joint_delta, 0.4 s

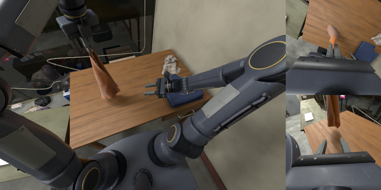R joints 36 12 12 133 66 50 -145, 378 -149 995, 41 81 -42, 89 -45 0, 45. L joints -22 30 28 54 -37 108 59, 472 66 1246, 13 5 -99, 37 -93 0, 3. Torso joints 505. Base. Head -17 57. Camera 39 -21 1505, 51 -16 -84, -30 -96 0

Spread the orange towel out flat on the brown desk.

R500499500500499501502500 L486509468480518522632497 B500500500
